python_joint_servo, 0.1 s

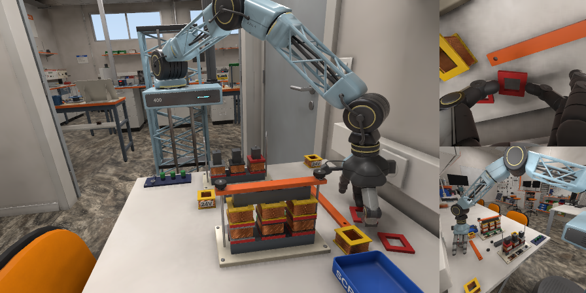R joints -32 68 10 65 -8 42 -117, 738 546 26, 3 11 -99, -93 37 1, 47, tips 0 -37 160, 30 114 165, 0 34 161, -30 116 164. Torso joints 536. Camera 1231 133 430, -94 7 -34, 9 99 -6
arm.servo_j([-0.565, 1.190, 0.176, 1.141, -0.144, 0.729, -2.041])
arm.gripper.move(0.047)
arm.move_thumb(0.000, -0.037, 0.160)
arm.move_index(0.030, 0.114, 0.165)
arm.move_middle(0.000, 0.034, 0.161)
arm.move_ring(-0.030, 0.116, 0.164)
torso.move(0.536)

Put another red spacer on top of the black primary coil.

arm.servo_j([-0.586, 1.079, 0.123, 1.296, -0.100, 0.670, -1.863])
arm.gripper.move(0.032)
arm.move_thumb(0.000, -0.033, 0.158)
arm.move_index(0.030, 0.106, 0.170)
arm.move_middle(0.000, 0.029, 0.160)
arm.move_ring(-0.030, 0.109, 0.169)
